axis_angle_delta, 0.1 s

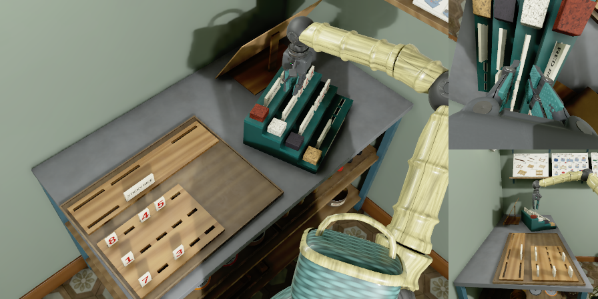R 796 -489 208, 1 -2 -100, 90 43 0, 22. Base. Camera -48 294 1337, 52 -31 -80, -52 -85 0

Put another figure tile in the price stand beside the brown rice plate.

position: -0.6 4.5 1.1; rotation: 0.44 0.15 -0.89 1.5
base: 0.0 0.0 0.0
